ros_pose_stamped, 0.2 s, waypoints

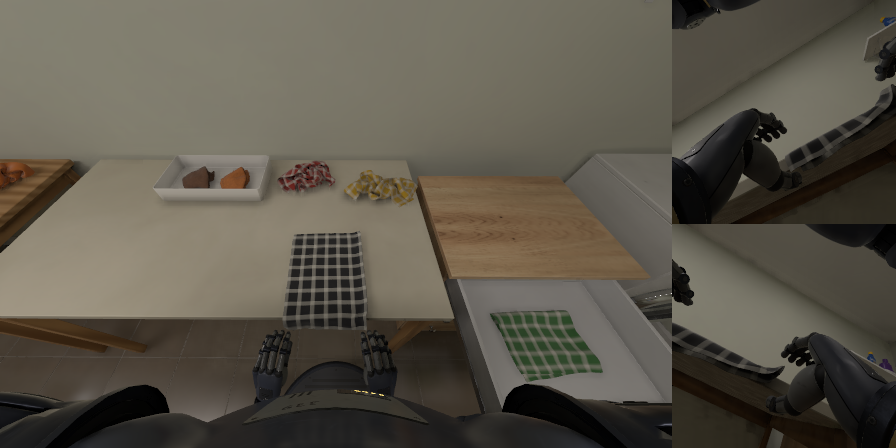R 249 -79 789, 97 21 -8, 8 1 100, 66, tips 15 6 124, 21 87 125, 4 87 125, -13 88 122, -27 89 109. L 249 133 791, 97 -21 -9, -9 2 -100, 66, tips 15 -7 124, 21 -87 125, 4 -87 125, -13 -88 121, -28 -89 109. Base. Head 0 52. Camera 125 0 1470, 62 0 -79, 0 -100 0
right_pose: {position: {x: 0.2494, y: -0.0790, z: 0.7889}, orientation: {x: 0.463, y: 0.572, z: 0.528, w: 0.423}}
right_gripper: {position: 0.0658}
right_thumb: {thumb_x: 0.0150, thumb_y: 0.0064, thumb_z: 0.1241}
right_index: {index_x: 0.0211, index_y: 0.0871, index_z: 0.1252}
right_middle: {middle_x: 0.0036, middle_y: 0.0872, middle_z: 0.1252}
right_ring: {ring_x: -0.0130, ring_y: 0.0876, ring_z: 0.1217}
right_little: {little_x: -0.0272, little_y: 0.0888, little_z: 0.1093}
left_pose: {position: {x: 0.2494, y: 0.1326, z: 0.7906}, orientation: {x: -0.464, y: 0.575, z: -0.522, w: 0.426}}
left_gripper: {position: 0.0656}
left_thumb: {thumb_x: 0.0149, thumb_y: -0.0066, thumb_z: 0.1244}
left_index: {index_x: 0.0211, index_y: -0.0872, index_z: 0.1252}
left_middle: {middle_x: 0.0040, middle_y: -0.0871, middle_z: 0.1253}
left_ring: {ring_x: -0.0130, ring_y: -0.0876, ring_z: 0.1214}
left_little: {little_x: -0.0277, little_y: -0.0888, little_z: 0.1093}
base: {forward: 0.0000, left: 0.0000, turn_left: 0.000}
head: {pan: -0.001, tilt: 0.907}

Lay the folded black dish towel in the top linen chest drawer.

right_pose: {position: {x: 0.2505, y: -0.0784, z: 0.7893}, orientation: {x: 0.464, y: 0.573, z: 0.527, w: 0.423}}
right_gripper: {position: 0.0675}
right_thumb: {thumb_x: 0.0151, thumb_y: 0.0063, thumb_z: 0.1241}
right_index: {index_x: 0.0211, index_y: 0.0874, index_z: 0.1252}
right_middle: {middle_x: 0.0036, middle_y: 0.0874, middle_z: 0.1253}
right_ring: {ring_x: -0.0129, ring_y: 0.0878, ring_z: 0.1217}
right_little: {little_x: -0.0274, little_y: 0.0900, little_z: 0.1094}
left_pose: {position: {x: 0.2504, y: 0.1318, z: 0.7901}, orientation: {x: -0.464, y: 0.576, z: -0.521, w: 0.426}}
left_gripper: {position: 0.0674}
left_thumb: {thumb_x: 0.0150, thumb_y: -0.0064, thumb_z: 0.1244}
left_index: {index_x: 0.0211, index_y: -0.0874, index_z: 0.1252}
left_middle: {middle_x: 0.0040, middle_y: -0.0874, middle_z: 0.1254}
left_ring: {ring_x: -0.0129, ring_y: -0.0878, ring_z: 0.1214}
left_little: {little_x: -0.0280, little_y: -0.0901, little_z: 0.1094}
base: {forward: 0.0001, left: 0.0000, turn_left: 0.000}
head: {pan: -0.001, tilt: 0.909}
